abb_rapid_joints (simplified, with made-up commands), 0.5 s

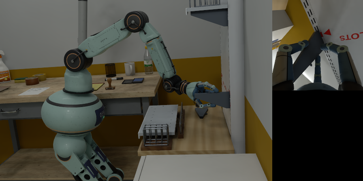R joints 8 49 102 32 -63 -46, 662 -213 942, 80 -58 -15, 44 40 80, 43, tips 0 -37 146, 15 8 141, -30 18 146. Torso joints 275. Base. Camera 593 -1674 1337, -19 96 -23, 98 17 -9
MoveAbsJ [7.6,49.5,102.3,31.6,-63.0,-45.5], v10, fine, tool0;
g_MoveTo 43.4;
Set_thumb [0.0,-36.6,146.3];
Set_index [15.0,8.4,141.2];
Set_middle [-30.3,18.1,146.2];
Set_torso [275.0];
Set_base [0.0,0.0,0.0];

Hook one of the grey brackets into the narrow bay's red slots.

MoveAbsJ [7.6,49.4,102.3,31.6,-62.8,-45.4], v10, fine, tool0;
g_MoveTo 50.4;
Set_thumb [0.0,-40.9,146.3];
Set_index [19.0,10.9,141.7];
Set_middle [-34.2,20.8,146.3];
Set_base [0.1,-0.1,0.0];
